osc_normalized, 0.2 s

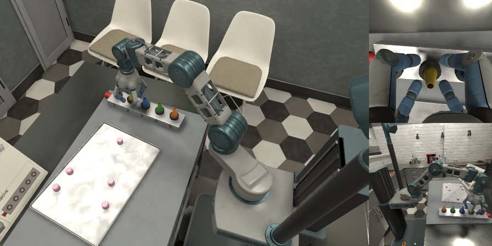R 644 -252 80, 0 0 -100, -67 74 0, 54, tips 0 -36 157, 36 0 157, 0 36 157, -36 0 157. Base. Camera 228 496 993, 13 -59 -79, -96 -28 5

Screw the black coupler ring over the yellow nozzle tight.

[-0.001, 0.001, -0.003, 0.000, 0.000, 0.000, 0.33, 0.000, 0.000, 0.000, 0.000, 0.000, 0.000, 0.000, 0.000, 0.000, 0.000, 0.000, 0.000, 0.000, 0.000, 0.000]
